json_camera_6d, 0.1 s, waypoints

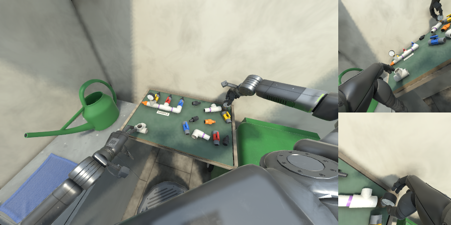R 376 -74 714, 0 64 76, 29 -73 62, 41, tips 15 19 124, 24 75 125, 6 75 125, -10 41 66, -21 39 60. L -190 140 553, 10 28 96, -22 94 -25, 96, tips 15 12 123, 23 -106 124, 6 -106 125, -10 -40 66, -22 -39 60. Base. Head -20 49. Camera 599, 0 -65 -76
{"right": {"position": [0.376, -0.074, 0.714], "rotation": [-0.956, -0.225, 0.191, 0.295, -0.730, 0.616], "gripper": 0.041, "thumb": [0.015, 0.019, 0.124], "index": [0.024, 0.075, 0.125], "middle": [0.006, 0.075, 0.125], "ring": [-0.010, 0.041, 0.066], "little": [-0.021, 0.039, 0.060]}, "left": {"position": [-0.190, 0.140, 0.553], "rotation": [0.971, 0.181, -0.155, -0.216, 0.944, -0.249], "gripper": 0.096, "thumb": [0.015, 0.012, 0.123], "index": [0.023, -0.106, 0.124], "middle": [0.006, -0.106, 0.125], "ring": [-0.010, -0.040, 0.066], "little": [-0.022, -0.039, 0.060]}, "base": [0.000, 0.000, 0.000], "head": [-0.357, 0.863]}

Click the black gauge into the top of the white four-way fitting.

{"right": {"position": [0.377, -0.067, 0.723], "rotation": [-0.953, -0.229, 0.200, 0.304, -0.724, 0.620], "gripper": 0.042, "thumb": [0.015, 0.018, 0.124], "index": [0.024, 0.075, 0.125], "middle": [0.006, 0.075, 0.125], "ring": [-0.010, 0.041, 0.066], "little": [-0.021, 0.039, 0.060]}, "left": {"position": [-0.189, 0.140, 0.553], "rotation": [0.971, 0.181, -0.155, -0.216, 0.944, -0.249], "gripper": 0.096, "thumb": [0.015, 0.012, 0.123], "index": [0.023, -0.106, 0.124], "middle": [0.005, -0.106, 0.125], "ring": [-0.010, -0.041, 0.067], "little": [-0.021, -0.040, 0.060]}, "base": [0.000, 0.000, 0.000], "head": [-0.354, 0.861]}
